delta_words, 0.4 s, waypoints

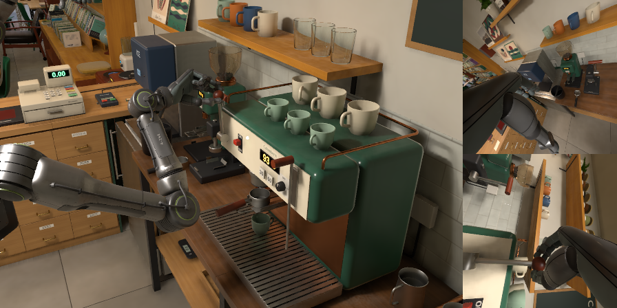R -47 463 1321, 98 21 2, 6 -39 92, 25, tips 18 34 148, 28 77 149, 7 77 149, -12 50 68, -26 49 61. L -519 203 1527, 0 100 0, -32 0 -95, 114, tips 18 13 147, 25 -124 148, 5 -124 149, -15 -125 145, -33 -123 122. Camera 978, 0 45 89, 100 1 0

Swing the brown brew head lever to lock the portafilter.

R left 30 down 7 near 14 tipaway 6 tipright 12 close 15t502520494i498488496m500493498r499500499l500500500 L left 1
